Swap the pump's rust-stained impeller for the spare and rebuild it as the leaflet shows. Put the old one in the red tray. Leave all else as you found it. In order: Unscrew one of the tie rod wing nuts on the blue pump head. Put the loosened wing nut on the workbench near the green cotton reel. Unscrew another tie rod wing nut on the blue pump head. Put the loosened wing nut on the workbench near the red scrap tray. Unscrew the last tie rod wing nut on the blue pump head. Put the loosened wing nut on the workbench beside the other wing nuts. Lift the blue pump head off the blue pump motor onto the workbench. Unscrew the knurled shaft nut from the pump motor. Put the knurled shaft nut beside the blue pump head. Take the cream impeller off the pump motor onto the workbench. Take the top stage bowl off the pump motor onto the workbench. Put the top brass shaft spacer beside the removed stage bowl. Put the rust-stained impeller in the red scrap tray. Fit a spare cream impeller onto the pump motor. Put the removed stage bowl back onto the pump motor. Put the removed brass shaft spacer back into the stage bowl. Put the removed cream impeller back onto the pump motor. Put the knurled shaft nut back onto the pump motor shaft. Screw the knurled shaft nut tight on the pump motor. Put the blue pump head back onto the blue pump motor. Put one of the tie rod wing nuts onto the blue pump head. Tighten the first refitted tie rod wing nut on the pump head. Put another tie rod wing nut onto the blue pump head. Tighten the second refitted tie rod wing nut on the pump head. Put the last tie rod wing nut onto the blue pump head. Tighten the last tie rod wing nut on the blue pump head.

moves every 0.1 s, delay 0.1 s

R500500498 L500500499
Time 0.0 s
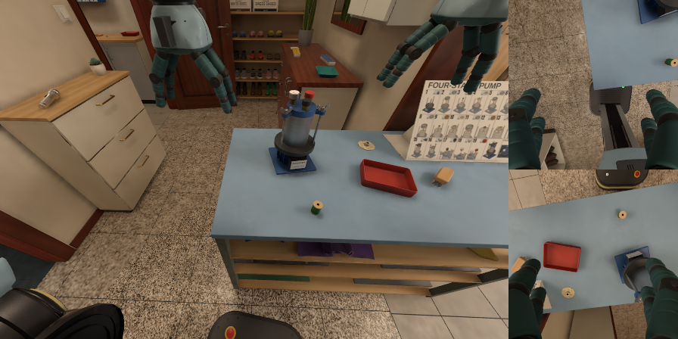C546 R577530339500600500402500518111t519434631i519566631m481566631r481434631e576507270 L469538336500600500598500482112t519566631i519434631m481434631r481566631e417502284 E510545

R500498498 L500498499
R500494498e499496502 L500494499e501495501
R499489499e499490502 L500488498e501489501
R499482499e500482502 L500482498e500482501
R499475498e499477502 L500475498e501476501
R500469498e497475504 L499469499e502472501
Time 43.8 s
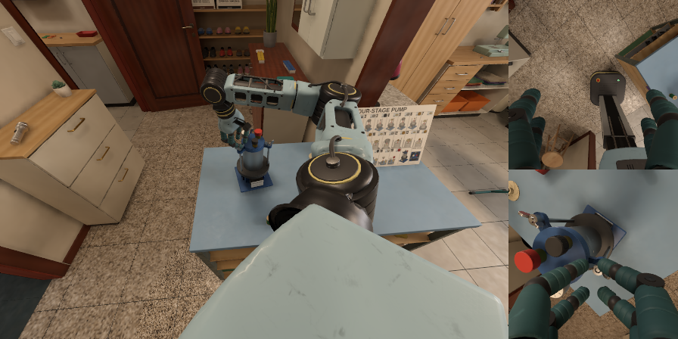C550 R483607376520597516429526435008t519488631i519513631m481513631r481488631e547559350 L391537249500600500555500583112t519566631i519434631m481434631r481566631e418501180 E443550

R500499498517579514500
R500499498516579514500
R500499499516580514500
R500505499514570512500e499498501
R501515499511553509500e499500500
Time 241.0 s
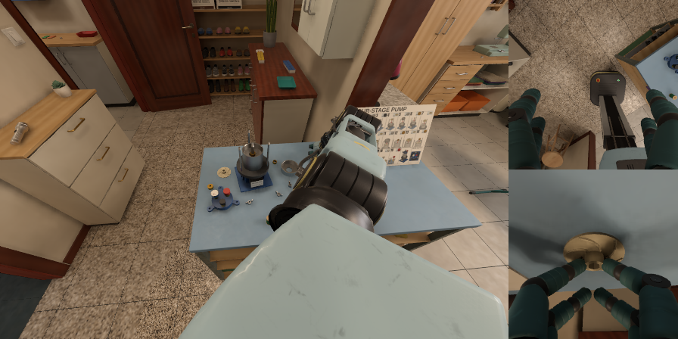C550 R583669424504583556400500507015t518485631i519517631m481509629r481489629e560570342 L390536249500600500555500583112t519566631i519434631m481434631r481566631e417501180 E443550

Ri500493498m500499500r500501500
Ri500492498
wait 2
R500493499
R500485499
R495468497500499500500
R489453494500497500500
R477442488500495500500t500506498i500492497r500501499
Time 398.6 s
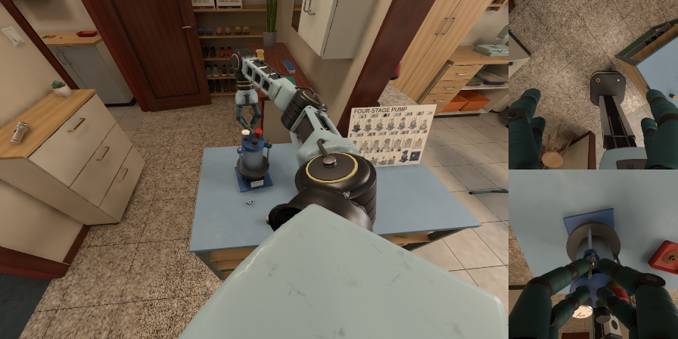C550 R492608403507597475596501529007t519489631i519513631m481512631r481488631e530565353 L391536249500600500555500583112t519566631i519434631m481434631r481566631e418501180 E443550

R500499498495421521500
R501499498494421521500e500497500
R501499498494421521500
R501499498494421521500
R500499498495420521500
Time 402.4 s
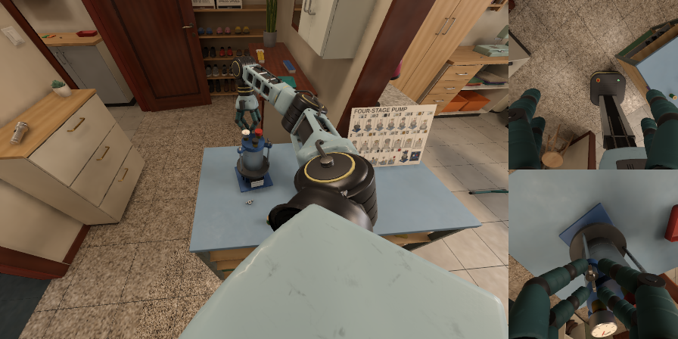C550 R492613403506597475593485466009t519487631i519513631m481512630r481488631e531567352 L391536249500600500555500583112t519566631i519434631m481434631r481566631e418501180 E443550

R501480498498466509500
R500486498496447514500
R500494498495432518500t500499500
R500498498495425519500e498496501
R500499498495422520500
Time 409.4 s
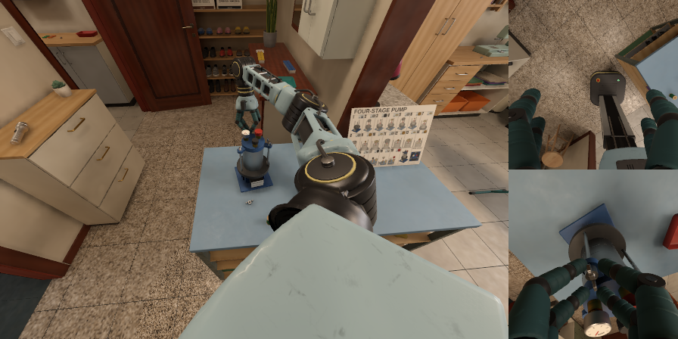C550 R492614403506597475590484459010t518486632i519513631m481511631r481488631e531567352 L391537249500600500555500583112t519566631i519434631m481434631r481566631e418501180 E443550

hold
Rm500499499
Rt501504498
Rm500499500
R501498498500498500500
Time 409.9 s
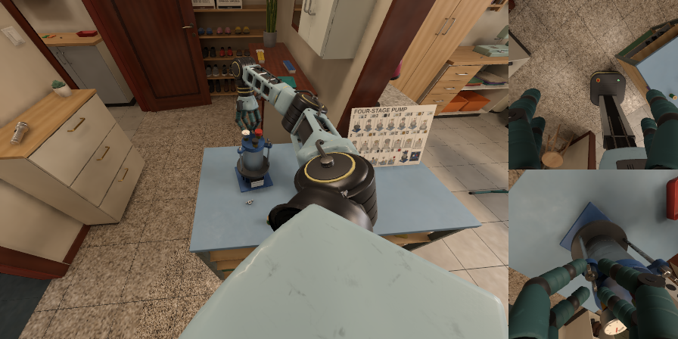C550 R492614403506597475580480443010t519486631i519513631m481512630r481488631e531567352 L391537249500600500555500583112t519566631i519434631m481434631r481566631e418501180 E443550

R501494498500491502500t500505498
R502488498499484504500
R502476498499481505500m500499500
R501464497499479506500t500502499i500501500m500502500r500498500
R501457492499467509500m500503500e507480502
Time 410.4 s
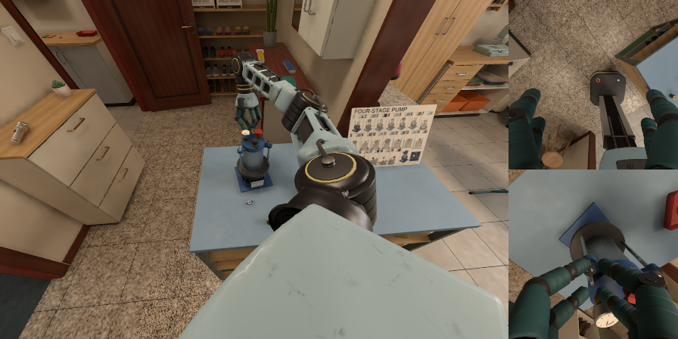C550 R493608403506597475590484459006t519490630i519513631m481511631r481488631e531565352 L391536249500600500555500583112t519566631i519434631m481434631r481566631e418501179 E443550

R500456485499451513500t500497501e517476501
R501461476499437516500t500497501e527480499
R501467468498429517500t500497501e532484496
R502476460498426517500
R502483455498425516500
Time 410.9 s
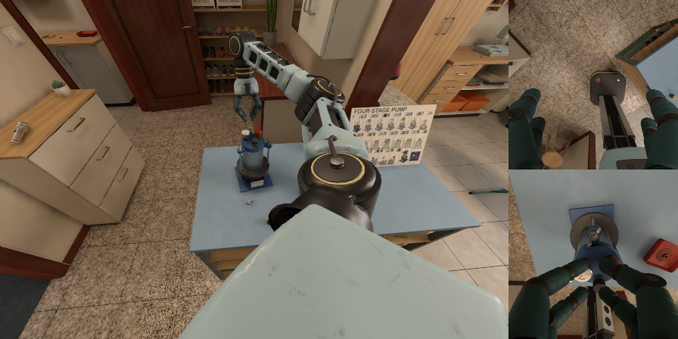C550 R492594395506598480593502535011t519486631i519514631m481514631r481486631e541558352 L391536249500600500555500583112t519566631i519434631m481434631r481566631e418501180 E443550

R501491452498425516500
R501498451498425515500
R501507451498425515500
R501513453498424514500
R501520455498424513500
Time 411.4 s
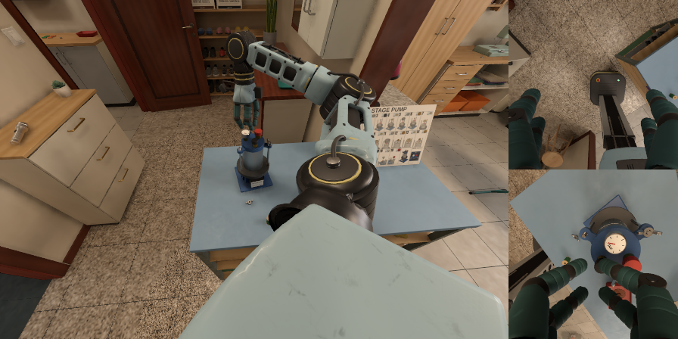C550 R492593379505599484528514595011t519486631i519514631m481514631r481486631e552555348 L391536249500600500555500583112t519566631i519434631m481434631r481566631e418501180 E443550

R501525458498424512500
R501530461499424512500
R500533464499424511500
R500536468499424511500
R500538471499424510500
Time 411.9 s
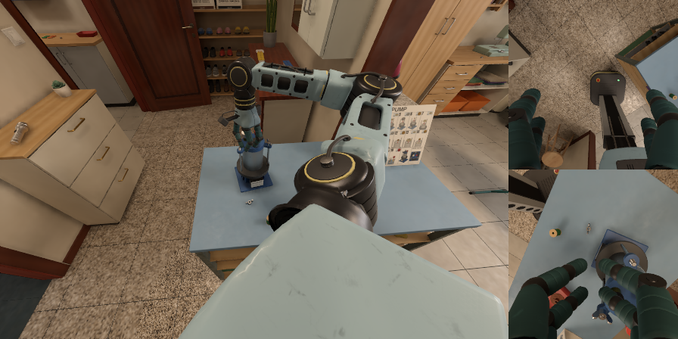C550 R492605363504599489424510565011t519486631i519514631m481514631r481486631e562551343 L391536250500600500555500583112t519566631i519434631m481434631r481566631e418501180 E443550

R501540474500424509500
R501541477500424509500
R501542480501424508500
R501543482501424507500
R501544484502423507500
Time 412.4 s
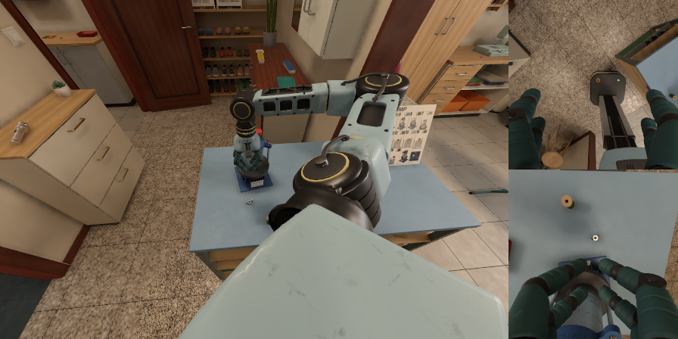C550 R492622355502600493405500469011t519486631i519514631m481514631r481486631e564550342 L391536250500600500555500583112t519566631i519434631m481434631r481566631e418501180 E443550

R501545486502423506500
R501545487502423505500
R501545489502424504500
R500545491503424504500
R500546492503426503500
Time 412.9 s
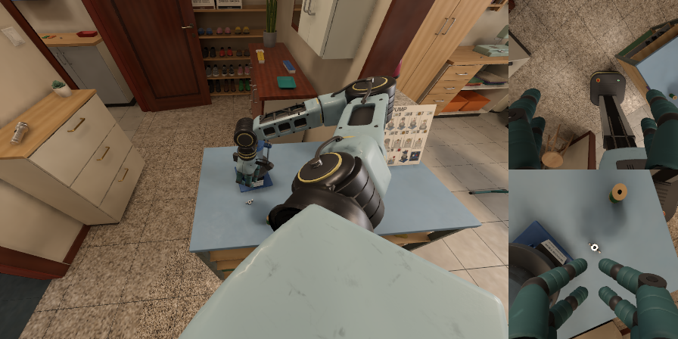C550 R492640351501600497479497402011t519486631i519514631m481514631r481486631e561554344 L391536250500600500555500583112t519566631i519434631m481434631r481566631e418501180 E443550

R501549493503435503500
R501552494502448502500
R501549495502467501500
R501542497
R501527498501493500500
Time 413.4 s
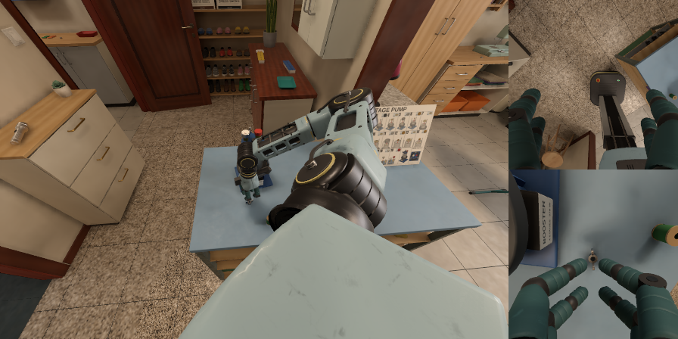C550 R492659349500600500543499410011t519486631i519514631m481514631r481486631e556562346 L391536250500600500555500583112t519566631i519434631m481434631r481566631e418501180 E443550

R501514498
hold
hold
hold
hold
R499510500
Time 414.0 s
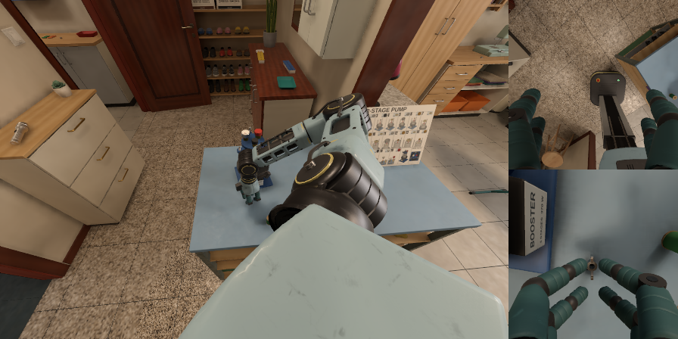C550 R493663349500600500545500411011t519486631i519514631m481514631r481486631e555564346 L391536250500600500555500583112t519566631i519434631m481434631r481566631e418501180 E443550

R499520500
R499525500
R500522500
R500514499
hold
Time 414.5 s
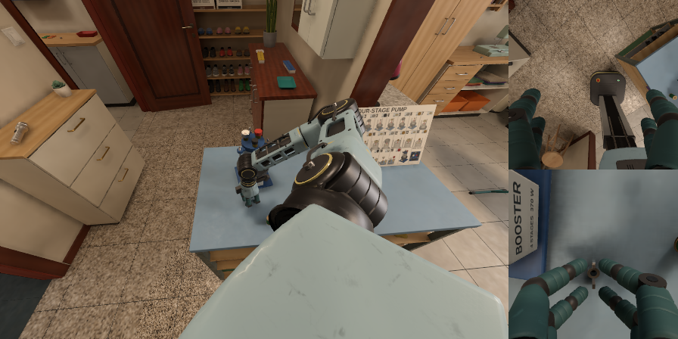C550 R492670350500600500545500410011t519486631i519514631m481514631r481486631e553569346 L391536250500600500555500583112t519566631i519434631m481434631r481566631e418501180 E443550

hold
Rt500505500i500496500m500496500r500505500
hold
Rt500505500i500496500m500496500r500505500
Rt500505500i500496500m500496500r500505500
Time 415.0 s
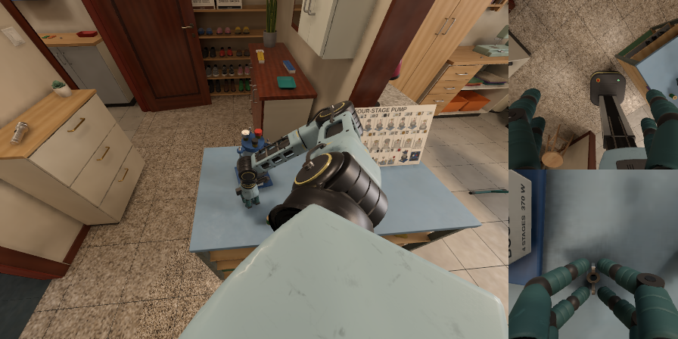C550 R492671350500600500545500410005t519490631i519511631m481512631r481489631e553569346 L391536250500600500555500583112t519566631i519434631m481434631r481566631e418501180 E443550

Rt500505500i500495500m500496500r500505500
Rt499500500i500501500m500498500r500501500
Rt500503498i500494497m500495498r500506497
Rt500507496i500488494m500490495r500511494
Rt500510495i500485492m500486492r500515492
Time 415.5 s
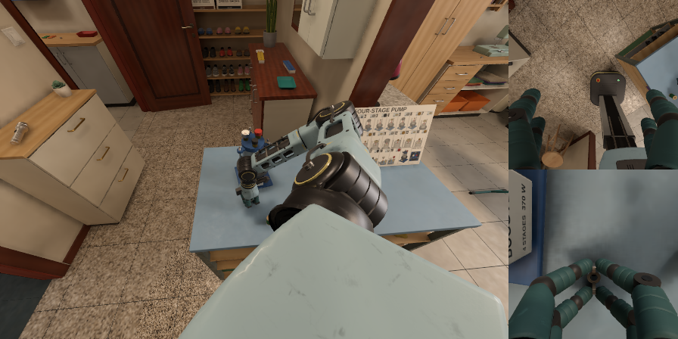C550 R492671350500600500545500410000t519493631i519509631m481509631r481493631e553569346 L391536250500600500555500583112t519566631i519434631m481434631r481566631e418501180 E443550

Ri500486493m500486493
Rr500513494
hold
Rt500508496
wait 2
R501493499
R501485499500503500500
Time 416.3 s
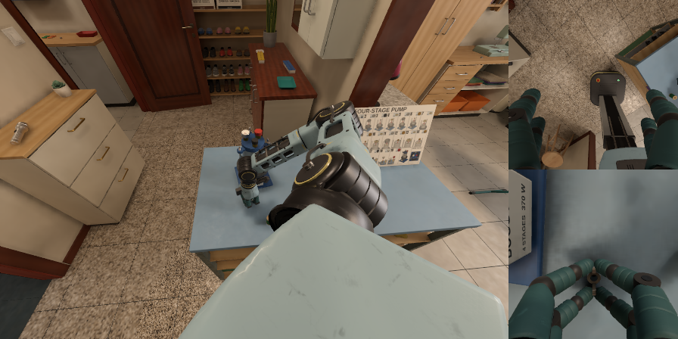C550 R492671350500600500545500410000t519493630i519508630m481508630r481493631e553569346 L391536250500600500555500583112t519566631i519434631m481434631r481566631e418501180 E443550

R500469500500515500500
R500455500500530500500
R500441501500549500500
R499431502500563500500
R499425505500572500500
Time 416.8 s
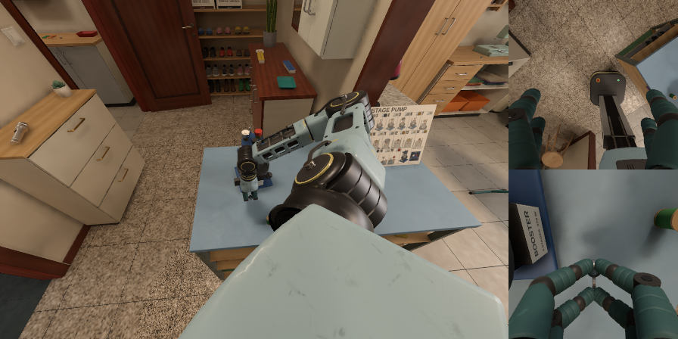C550 R492654350500600500503500400000t519493630i519508630m481505629r481496630e558560345 L391536249500600500555500583112t519566631i519434631m481434631r481566631e418501180 E443550

R498423507500576500500
R497422511499578500500
R495423515499578500500
R493425520499579500500
R492427526499579500500
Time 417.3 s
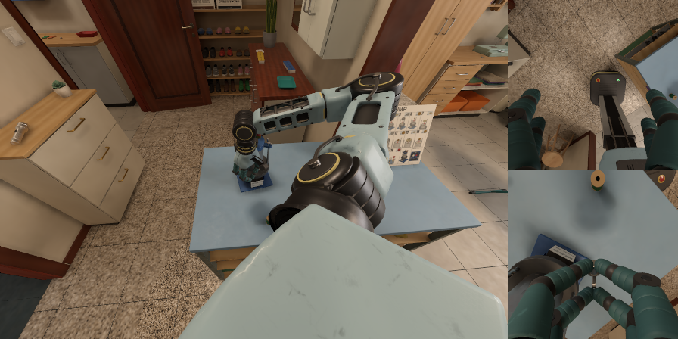C550 R491627355499600501422500437000t519493630i519508630m481506629r481495630e563550343 L391536250500600500555500583112t519566631i519434631m481434631r481566631e418501180 E443550

R489433535499578500500
R487442542499575500500
R485461546499560500500
R486481544500543500500
R489502533500525500500
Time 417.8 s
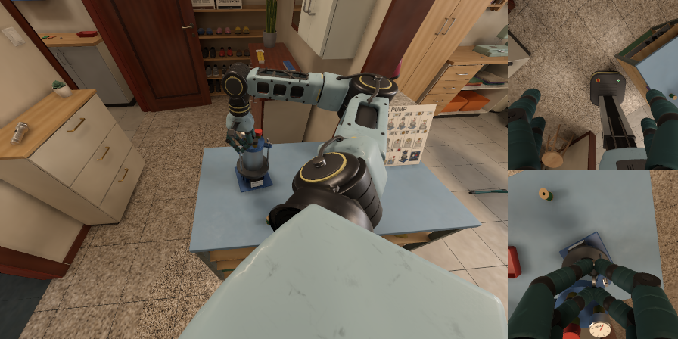C550 R486605369499600500404500528000t519493630i519508630m481506629r481495630e560552345 L391536250500600500555500583112t519566631i519434631m481434631r481566631e418501180 E443550

R494515521
R497515510
R499510503
hold
hold
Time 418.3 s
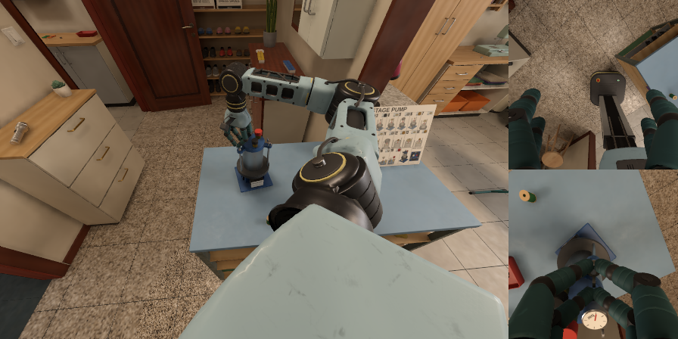C550 R484608377500600500410500543000t519493630i519508630m481506629r481495630e555557347 L391536249500600500555500583112t519566631i519434631m481434631r481566631e418501180 E443550

hold
hold
R500499500508500494500
R500499500515500488500
R500501500516500487500
R500504500513500490500
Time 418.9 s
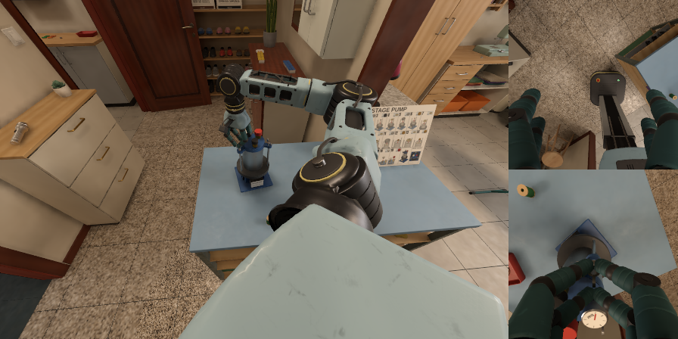C550 R484609377506599508410502543000t519493630i519508630m481506629r481495630e552559348 L391536249500600500555500583112t519566631i519434631m481434631r481566631e418501180 E443550

R500507499
R501510499
R501509499
hold
hold
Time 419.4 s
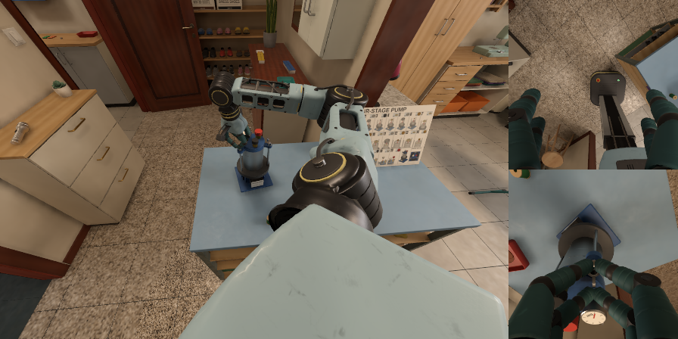C550 R484612378513598516410505543000t519493630i519508630m481506629r481495630e551561349 L391536250500600500555500583112t519566631i519434631m481434631r481566631e418501181 E443550

hold
R501500500
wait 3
Rt500507497i499489495m500491496r500510495
Rt500503499i500495498m500496498r500504498
R501500500t500499500i500501500m500501500r500499500
Rt500497500i500503500m500503500r500497500
Rr500497500
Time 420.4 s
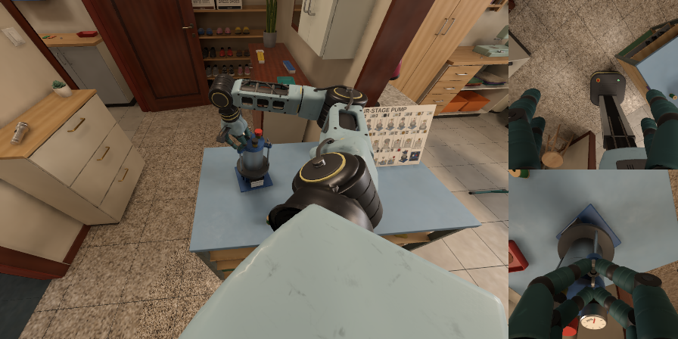C550 R484612378513598517410505543002t519491630i519510630m481508630r481493631e551561349 L391537250500600500555500583112t519566631i519434631m481434631r481566631e418501180 E443550

Rm500501500
Ri500499500r500499500
R499500497500500497500t500499500i500500501m500501500r500497500
R498501495501502493500t500498501i500501501m500502501
R498502495503518496500m500503501r500497501
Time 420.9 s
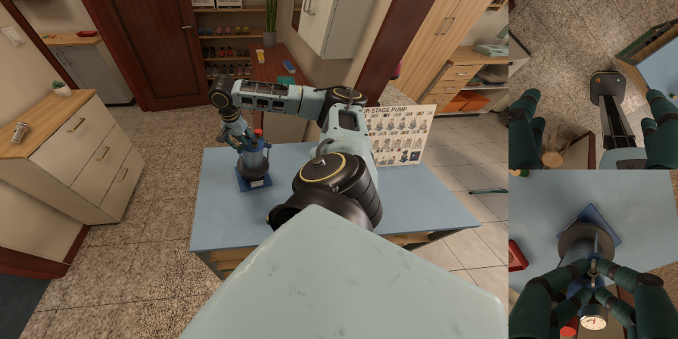C550 R484612377514598517410506543005t519489630i519511631m481509630r481490630e551561349 L391536249500600500555500583112t519566631i519434631m481434631r481566631e418501180 E443550

R498501496507538501500
R499500498511555507500i500501500
R500499498513564510500r500499500
R501500498514567511500i500501500
R500500498515569512500
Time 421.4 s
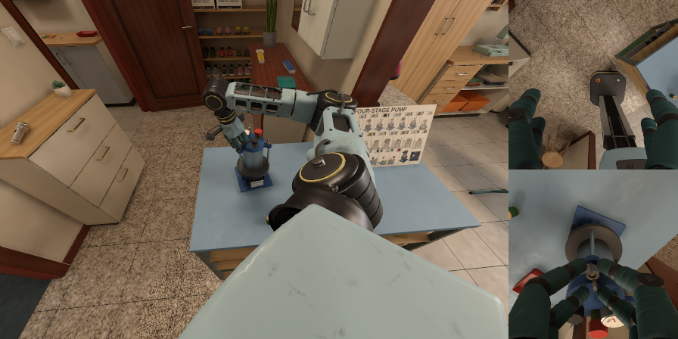C550 R483613377520597516456494590009t519487632i519512631m481512631r481488631e547564350 L391536249500600500555500583112t519566631i519434631m481434631r481566631e418501180 E443550

R500500499515569512500
R500500499515569512500
R500499499515569512500t499502499
R500499499515570512500
R501499499515570512500
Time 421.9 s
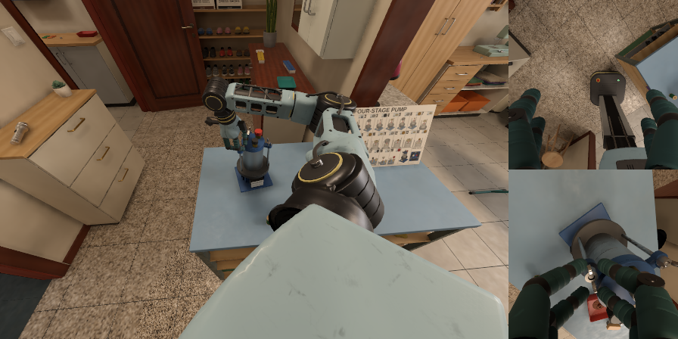C550 R483613377520597517547476585010t518486632i519512631m481513631r481487631e547565350 L391536250500600500555500583112t519566631i519434631m481434631r481566631e418501180 E443550

R501498499514568512500
R501491499510548508500t501503498e498498501
R501482499505521504500
R501480499497485498500
R501486499491456492500
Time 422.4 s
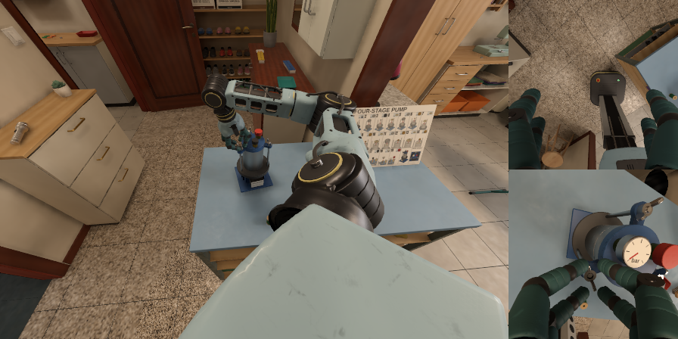C550 R484610377520597517587475543008t519488630i519512631m481513631r481487631e547565349 L391537249500600500555500583112t519566631i519434631m481434631r481566631e418501180 E443550

R501493498487436489500t500499501
R500498498485426487500
R500499499484422487500
R500499499484421486500
R501499499483421486500
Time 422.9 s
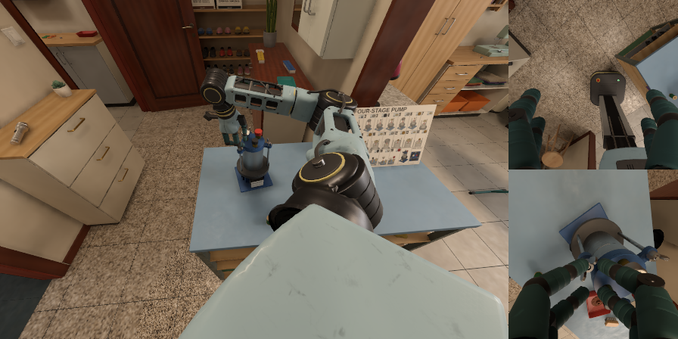C550 R483608377520597517518480596008t519488631i519512631m481512631r481487631e547564350 L391537249500600500555500583112t519566631i519434631m481434631r481566631e418501180 E443550

R501499498483420486500
R500499498483420486500
R500499498484420487500
R500499499484421487500
R501499499484421486500
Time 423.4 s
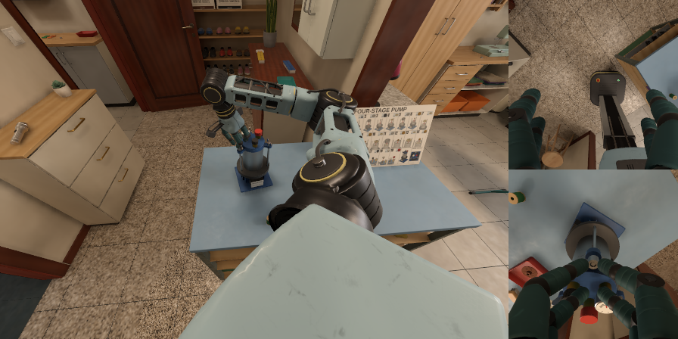C550 R483607377520597517422505562008t519488631i519512631m481512631r481487631e547563350 L391536249500600500555500583112t519566631i519434631m481434631r481566631e418501180 E443550

R501499499484421486500
R501500499484422486500
R500508498486435489500
R500517498490455492500
R500518498498491498500
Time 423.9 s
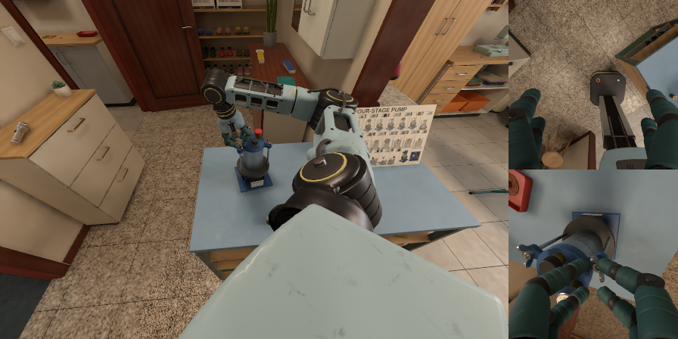C550 R483609377520597516411525461008t519488631i519512631m481512631r481487631e547563350 L391536249500600500555500583112t519566631i519434631m481434631r481566631e418501180 E443550

R500512499506526504500e500501500
R501506499512553509500e500500500
R501502499514567512500e500500500
R501500499515572513500
R501500499515573513500
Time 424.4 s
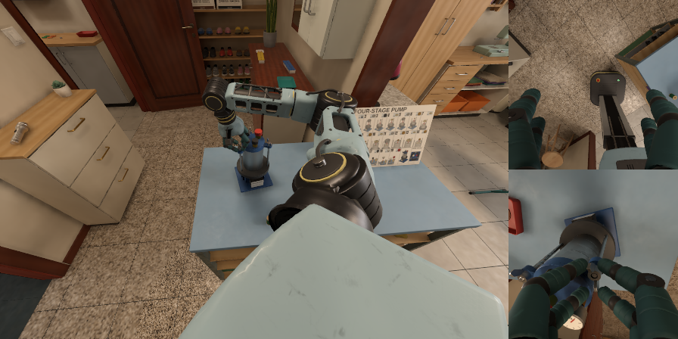C550 R483613377520597517402519509009t519487631i519512631m481513631r481487631e547563350 L391537249500600500555500583112t519566631i519434631m481434631r481566631e418501180 E443550

R501500499515574513500m500499500
R500500498516574513500
R500499498516575513500
R500499498516574513500
R500499499515574513500t499502500
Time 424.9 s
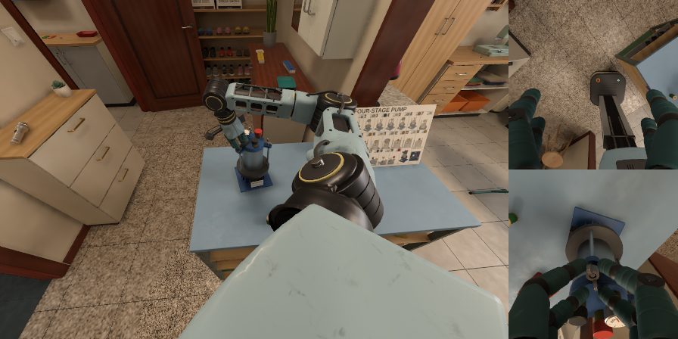C550 R483613377520597517464491593010t519486631i519512631m481513631r481487631e547564350 L391536250500600500555500583112t519566631i519434631m481434631r481566631e418501180 E443550

R500499499515574513500e500500500
R500500499515575513500t500503500
R500500499516575513500
R501500499516575512500
R501499499516573512500t500503499
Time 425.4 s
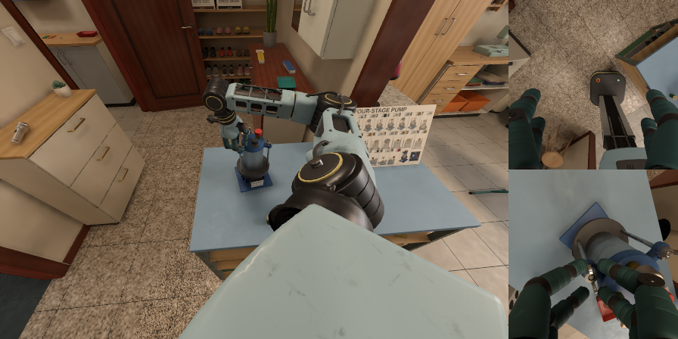C550 R483613377520597516552476582009t518487632i519512631m481513631r481487631e547565350 L391537250500600500555500583112t519566631i519434631m481434631r481566631e418501180 E443550

R501499500512556510500
R501499499507534506500t500503498
R501499499503516503500
hold
Rt501503499
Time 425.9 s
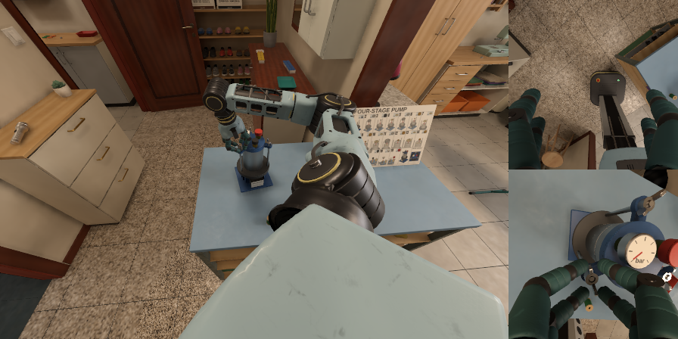C550 R484613377520597516591476535008t518487631i519512631m481513631r481487631e547565349 L391537249500600500555500583112t519566631i519434631m481434631r481566631e418501180 E443550

hold
hold
R501491498500495499500
R501481498498489498500
R501480498494470495500
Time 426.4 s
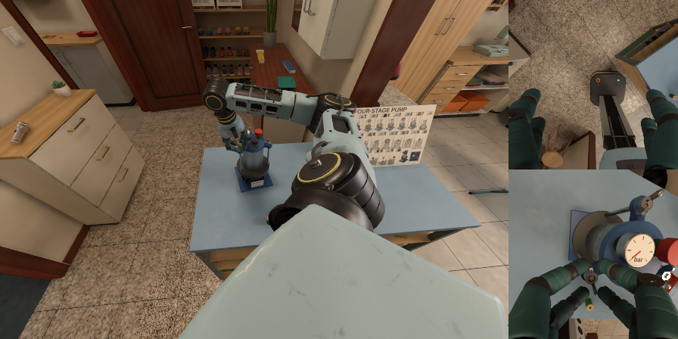C550 R483612377520597517590475536007t519489631i519512631m481513631r481487631e547565349 L391537249500600500555500583112t519566631i519434631m481434631r481566631e418501180 E443550

R501486498490450491500t499500500
R501493499487434488500t499498501
R500497499485426487500
R500499499484422487500
R500499499483421486500
